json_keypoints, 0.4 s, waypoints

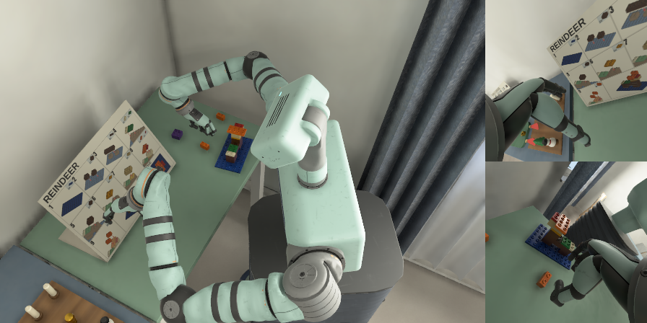R 323 -466 85, -2 -3 -100, -83 55 0, 28, tips 13 11 91, 13 67 91, 5 36 62. L 518 -56 229, 0 0 -100, -100 0 0, 81, tips 13 10 103, 18 -89 104, 3 -89 105. Base. Camera 237 546 1303, -3 -58 -81, -100 5 0
{"right": {"points": [325.2, -463.2, 205.3, 343.4, -479.8, 85.4, 303.0, -453.2, 85.4], "thumb": [12.7, 10.9, 90.6], "index": [13.0, 67.4, 91.2], "middle": [5.4, 36.4, 62.0]}, "left": {"points": [518.3, -56.1, 349.1, 467.8, -55.8, 229.2, 568.4, -55.9, 229.0], "thumb": [12.7, 10.3, 103.3], "index": [17.8, -89.0, 104.3], "middle": [3.4, -89.5, 105.3]}, "base": [0.0, 0.0, 0.000]}

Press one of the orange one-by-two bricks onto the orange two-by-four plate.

{"right": {"points": [325.8, -464.5, 166.2, 344.6, -478.3, 46.1, 305.5, -450.2, 46.4], "thumb": [12.1, 11.1, 90.5], "index": [13.1, 66.9, 91.2], "middle": [5.5, 36.4, 62.1]}, "left": {"points": [517.9, -55.6, 349.3, 467.3, -55.4, 229.4, 567.9, -55.5, 229.2]}, "base": [0.1, 0.1, 0.001]}
